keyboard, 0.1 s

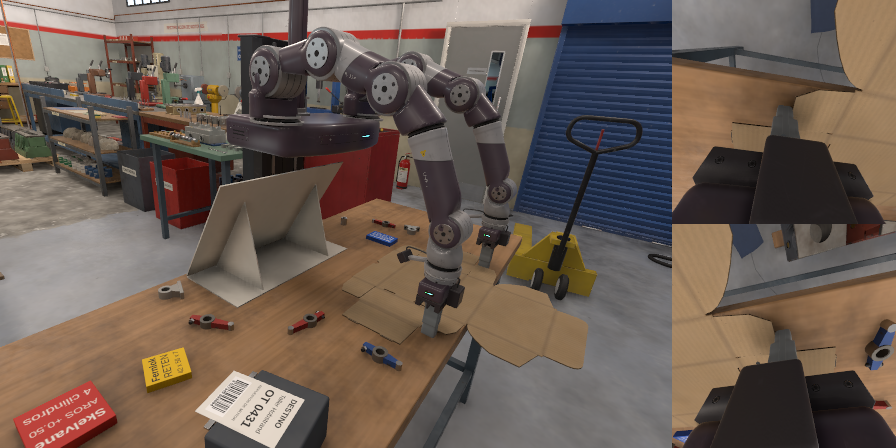R 226 450 604, 0 100 1, -60 0 -80, 0. L 464 450 917, 1 100 0, -61 0 -79, 0. Base. Camera 463, 3 36 93, 100 -7 0

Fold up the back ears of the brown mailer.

R> d1 r1 w2 L> a1 r1 s1
